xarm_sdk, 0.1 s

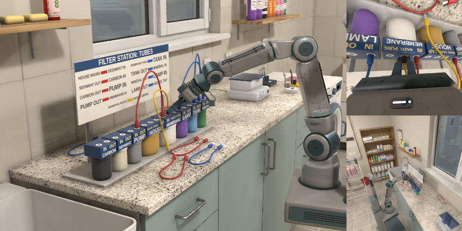R 633 149 1056, 73 11 -67, -16 99 -1, 13. Base. Camera 5 1840 1523, 33 -91 -26, -94 -34 -2
arm.set_servo_cartesian([633.0, 148.5, 1055.7, -179.5, 48.0, -170.7])
arm.set_gripper_position(97)
base.move(0.0, 0.0, 0.0)

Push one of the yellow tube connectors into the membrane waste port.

arm.set_servo_cartesian([633.2, 148.6, 1058.3, -179.6, 46.9, -170.8])
arm.set_gripper_position(0)
